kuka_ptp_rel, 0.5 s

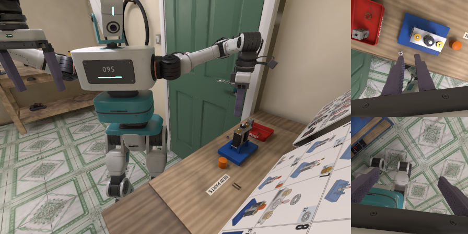R joints 132 44 -87 114 -48 105 -103, 304 -166 1158, 0 0 -100, 0 -100 0, 128. L joints 73 126 -60 122 107 -98 -110, 190 522 1013, 1 1 -100, 94 -35 0, 22. Torso joints 342. Camera 784 307 1309, -88 -6 -48, -5 100 -2

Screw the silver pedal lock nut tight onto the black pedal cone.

R: PTP_REL {A1 -0.02, A2 -0.06, A3 -0.02, A4 0.00, A5 -0.03, A6 -0.04, A7 0.03}
L: PTP_REL {A1 -2.91, A2 8.28, A3 -16.42, A4 7.23, A5 -6.75, A6 17.07, A7 49.43}
